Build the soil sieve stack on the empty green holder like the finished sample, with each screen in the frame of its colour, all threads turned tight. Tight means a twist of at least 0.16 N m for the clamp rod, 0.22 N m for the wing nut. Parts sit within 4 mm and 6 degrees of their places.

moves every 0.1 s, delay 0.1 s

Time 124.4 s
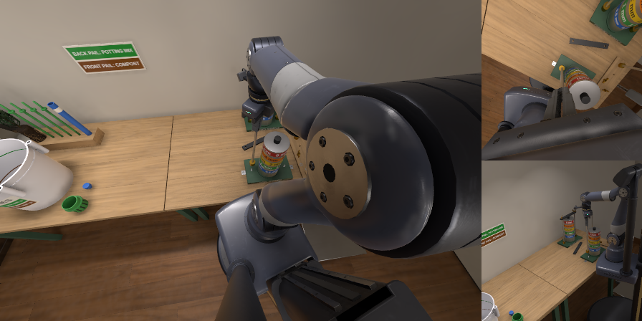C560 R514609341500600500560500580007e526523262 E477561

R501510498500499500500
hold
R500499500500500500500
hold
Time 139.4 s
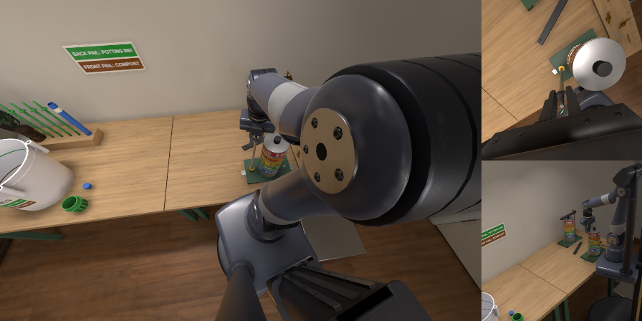C560 R514622339500600500596500473019e525522266 E477561

R500500500500556500500
R500500500500555500500
R501500500500555500500
R501500500500556500500
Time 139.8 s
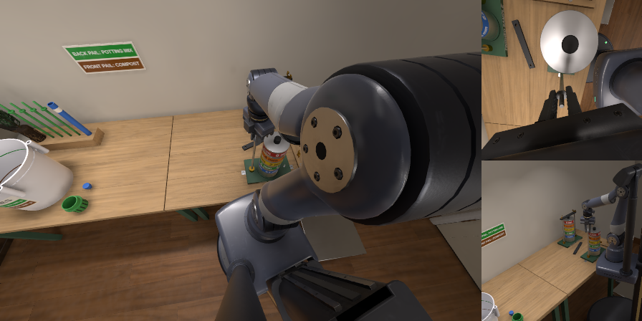C560 R514622339500600500544500410019e525522267 E477561

R501500500500556500500
R501500500500555500500
R501500500500555500500
R501500500500555500500
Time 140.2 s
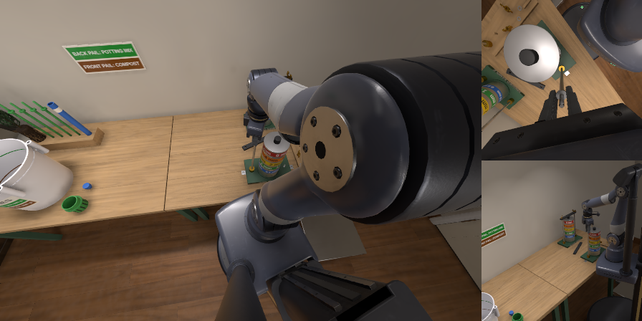C560 R514622339500600500462500408019e525522267 E477561

R501500500500555500500
R501500500500552500500
R501500500500533500500
hold
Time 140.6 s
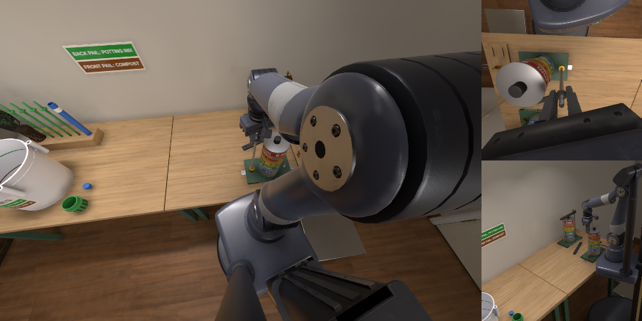C560 R514622339500600500408500461019e525522267 E477561

hold
hold
R500500500500477500510
R500500500501453500500
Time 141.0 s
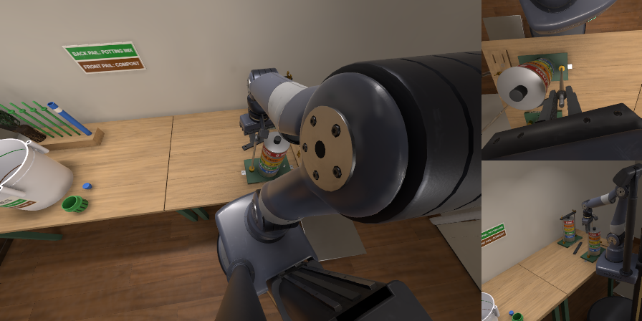C560 R514622339500600500408500460020e525522267 E477561

R501500500501445500500
R501500500500445500500
R500500500500444500500
R500500500500444500500
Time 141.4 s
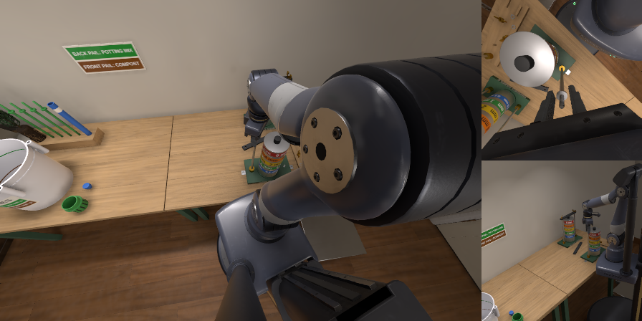C560 R514622339500600500467500406029e525522266 E477561

R500500500500445500500
R500500501500445500500
R500500501500445500500
R500500500500445500500
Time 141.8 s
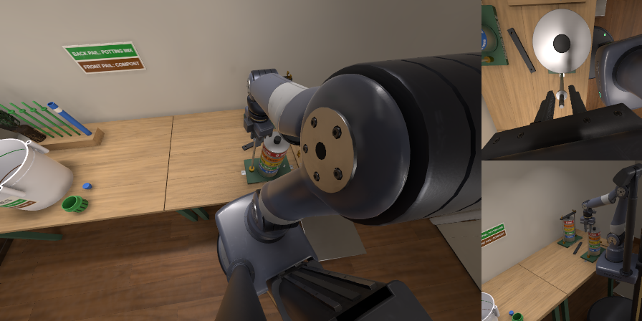C560 R514622339500600500549500413029e525522267 E477561

R500500500500444499500
R501499500500445499500
R501499500500444500500
R500500500500444500500
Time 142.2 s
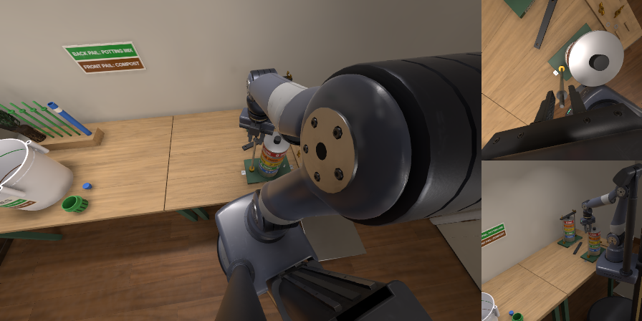C560 R514622339500600500598500479029e525522267 E477561

R500500500500445500500
R500500500500445500500
R500500500500445500500
R500500500500445499500
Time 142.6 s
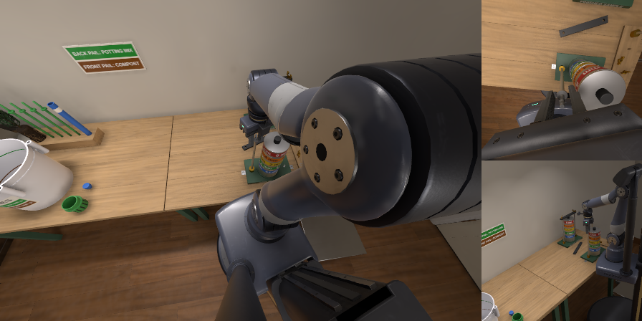C560 R514622339500600500581500559029e525522266 E477561

R501500500500445499500
R501500501500444500500
R500500500500445500500
R500500500500453500480
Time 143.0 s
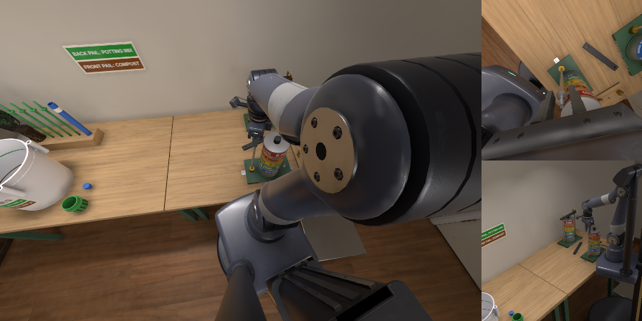C560 R514622339500600500510500600029e525522266 E477561

R500500500500491500500
R501500501500532500500
R501500500500552500500
R501500500500555500500
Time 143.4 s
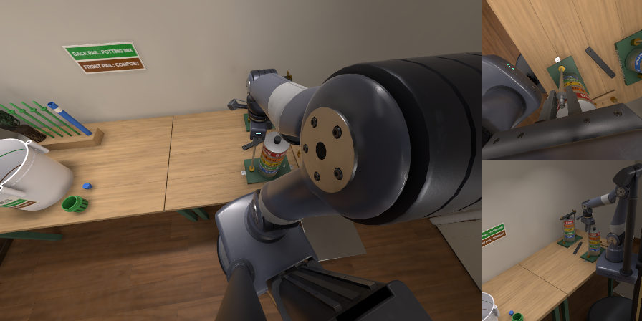C560 R514622339500600500516500599020e525522267 E477561

R501500500500556500500
R500500500500556500500
R500500500500556500500
R500500499500555501500
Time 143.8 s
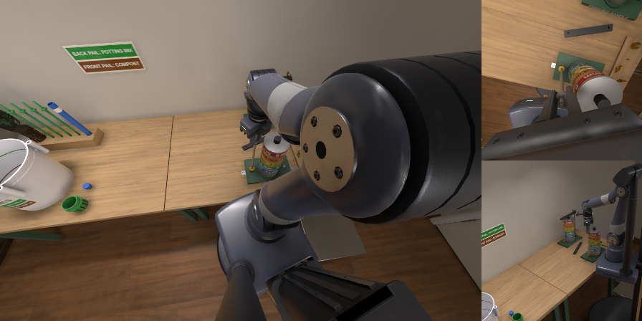C560 R514623339501600500585499553019e525522267 E477561

R500500499500555501500
R500500499500556501500
R500500499500556501500
R500500499500556501500
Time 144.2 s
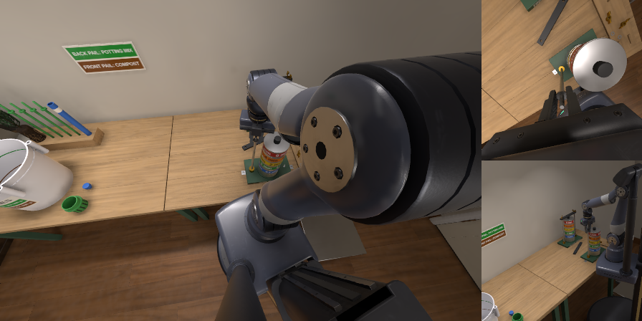C560 R514623339501600500596499473019e525522267 E477561

R500500499500556501500
R499500500500555501500
R499500500500555501500
R499500500500555501500
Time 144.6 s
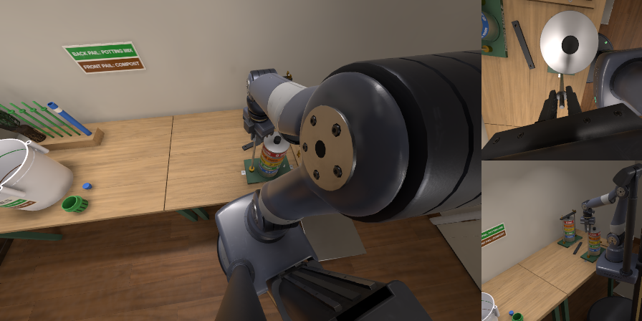C560 R514623339501600500544500410019e525522267 E477561

R499500500500556501500
R499500500501555500500
R499500500501555500500
R499500500500556501500
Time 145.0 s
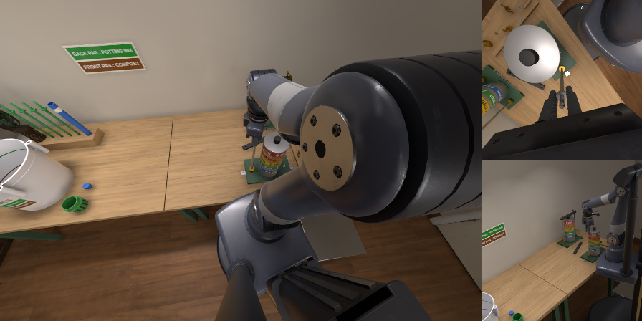C560 R514623339501600500462500407019e525522267 E477561

R499500501500556501500
R499500501500552500500
R499500501500532500500
R500500501501511500500
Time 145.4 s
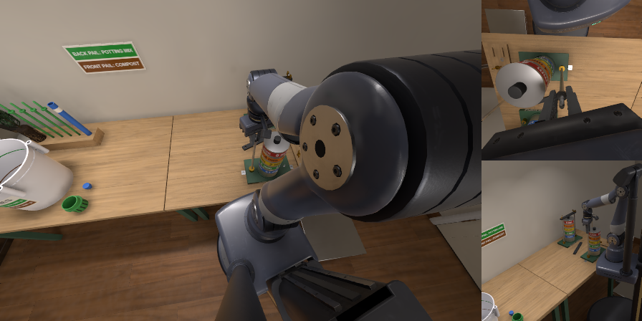C560 R514623339500600500408500461019e525522267 E477561

hold
hold
R500500501500476500510
R499500501500453500500
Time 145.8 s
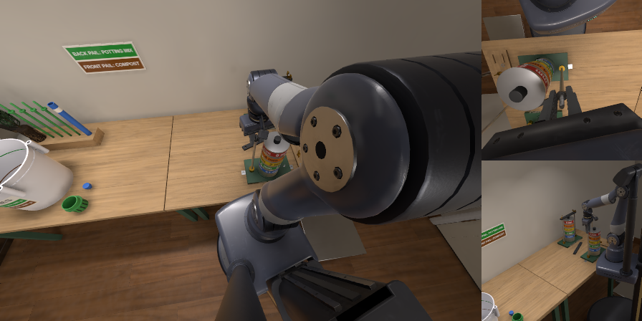C560 R514623339500600500408500460019e525522267 E477561

R500500500500445500500
R500500500500444500500
R500500500500444500500
R501500500500445500500
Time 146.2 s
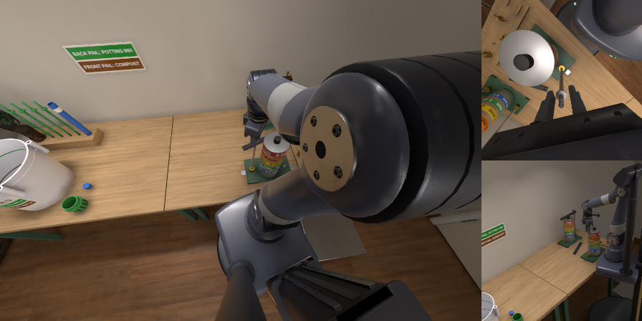C560 R514623339500600500467500405029e525522267 E477561

R501500500500445500500
R500499500500445500500
R500499500500444500500
R501500500500444500500
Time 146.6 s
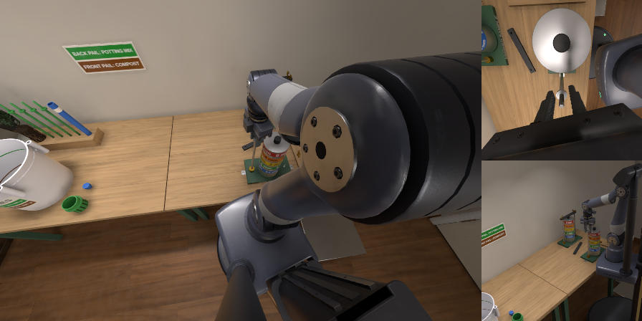C560 R514623339500600500549500413029e525522267 E477561

R501500500500445500500
R500500500500445500500
R500500501500444500500
R500500501500444500500
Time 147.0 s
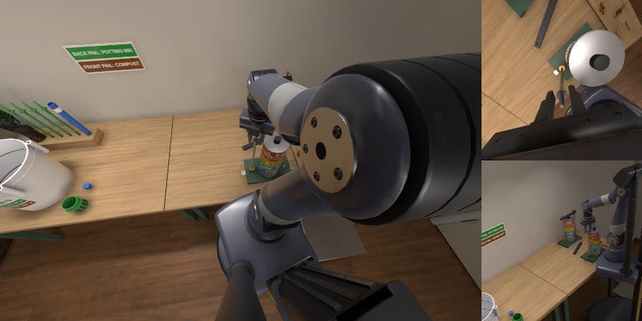C560 R514623339500600500598500478029e525522267 E477561

R501500500500445499500
R501500500500446499500
R500500500500444500500
R500500500500444500500
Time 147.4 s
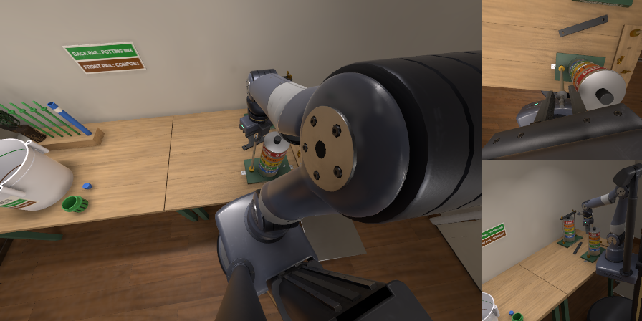C560 R514623339500600500581500559029e525522267 E477561

R500500500500445500500
R500500500500444500500
R501500500500445500500
R501500500500452500480
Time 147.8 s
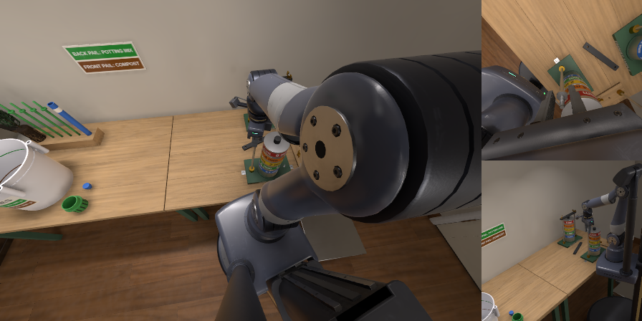C560 R514623339500600500510500599029e525522267 E477561

R500499500500491500500
R500500500500533500500
R501500500500552500500
R501500500500556500500
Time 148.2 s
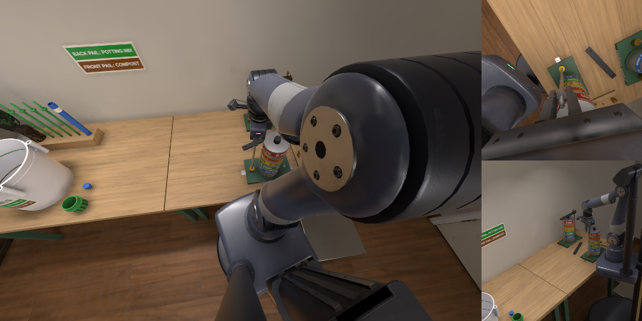C560 R514623339500600500515500599020e525522267 E477561

R500500500500556500500
R500500500500555500500
R501500500500555500500
R500500500500556500500
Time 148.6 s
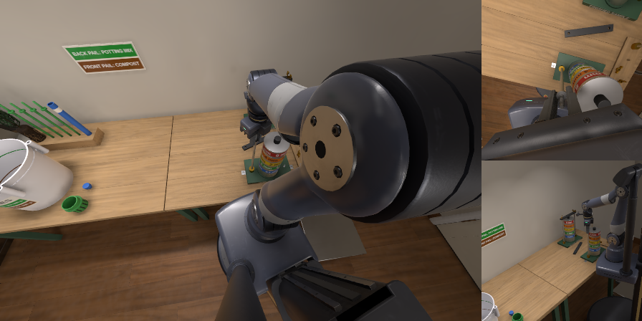C560 R514623339500600500584500554019e525522267 E477561

R500500499500556500500
R500500499500555501500
R500500499500556501500
R500500499500556500500
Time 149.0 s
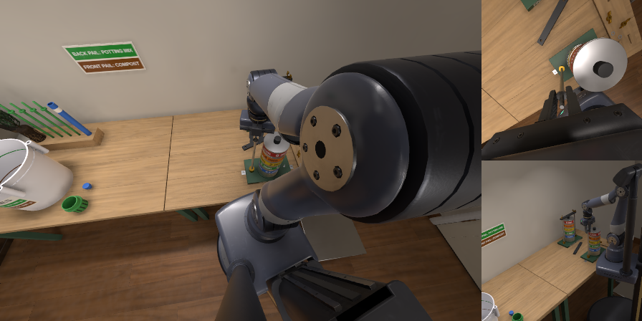C560 R514623339500600500596500473019e525522267 E477561

R500500500500555501500
R499500500500556501500
R499500500500556500500
R499500500500556500500
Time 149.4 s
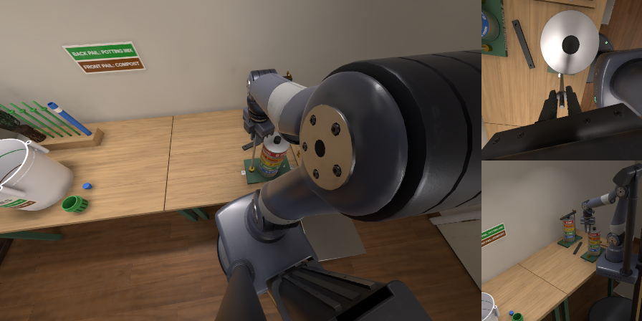C560 R514623339500600500543500410019e525522267 E477561

R499500500500555501500
R499500500500555501500
R499500500500555500500
R499500500500556500500
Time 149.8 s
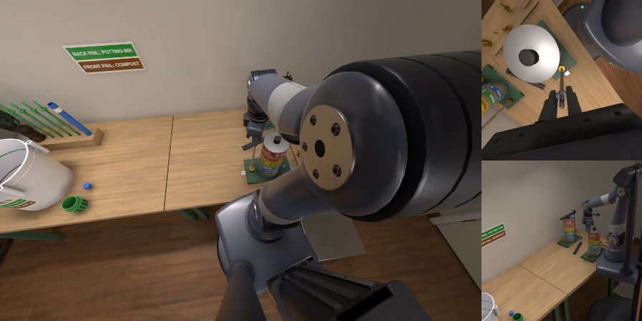C560 R514623339500600500462500408019e525522267 E477561

R499500500500555500500
R499500501500551500500
R499500501500532500500
R500500501501512500500
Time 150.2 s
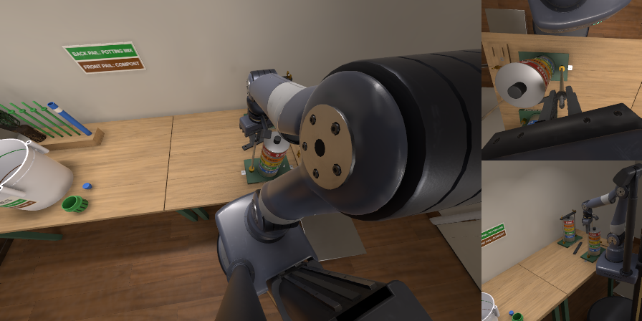C560 R514623339500600499408500460019e525522267 E477561

hold
hold
R500500501500476500510
R500500501500453500500
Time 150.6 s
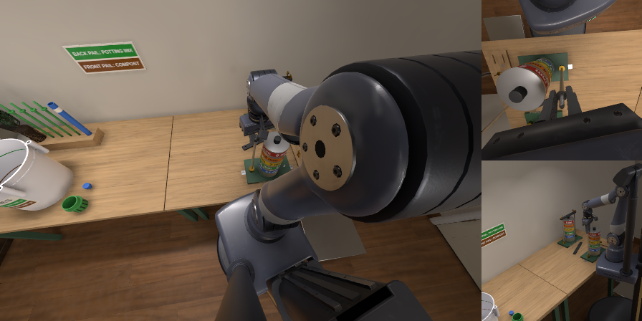C560 R514623339500600500408500461019e525522267 E477561

R500500500500444500500
R500500500500444500500
R500500500500444500500
R500500500500445500500
